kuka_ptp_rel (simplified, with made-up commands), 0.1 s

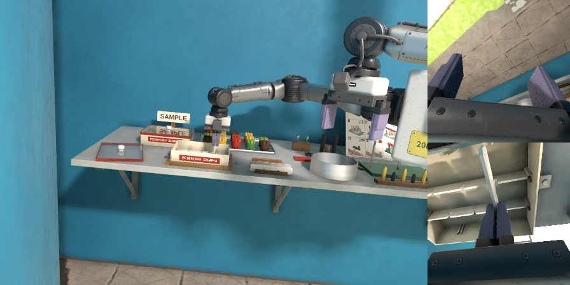R joints 88 101 -95 89 90 -82 121, 307 -706 80, 0 0 -100, -73 68 0, 2. L joints 108 4 -89 77 108 -96 74, 513 -71 286, 0 0 -100, 0 -100 0, 94. Torso joints 279. Base. Camera 1176 271 407, -64 -73 -24, -76 64 8

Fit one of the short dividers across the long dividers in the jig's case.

R: PTP_REL {A1 -0.55, A2 -0.20, A3 -0.81, A4 -0.22, A5 0.15, A6 1.34, A7 -0.04}
R: GRIP(0.1)
